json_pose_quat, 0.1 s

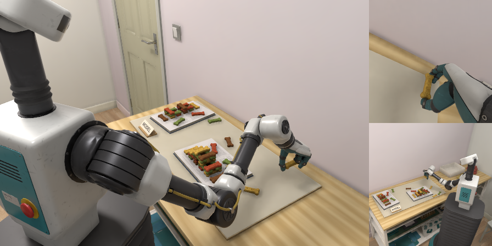R 580 -442 73, 0 0 -100, 72 -70 0, 55, tips 16 15 124, 23 91 125, 6 78 124, -10 43 56, -22 42 51. Base. Camera -285 -496 734, 75 42 -51, 46 -89 -5
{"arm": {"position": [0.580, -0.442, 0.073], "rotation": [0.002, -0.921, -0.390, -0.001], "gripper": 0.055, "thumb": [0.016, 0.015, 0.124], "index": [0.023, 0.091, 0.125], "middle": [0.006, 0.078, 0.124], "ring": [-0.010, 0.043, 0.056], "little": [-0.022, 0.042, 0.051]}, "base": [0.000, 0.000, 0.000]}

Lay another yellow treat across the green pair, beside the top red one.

{"arm": {"position": [0.579, -0.424, 0.078], "rotation": [0.001, -0.951, -0.308, 0.001], "gripper": 0.041, "thumb": [0.017, 0.025, 0.123], "index": [0.023, 0.082, 0.125], "little": [-0.021, 0.041, 0.051]}}
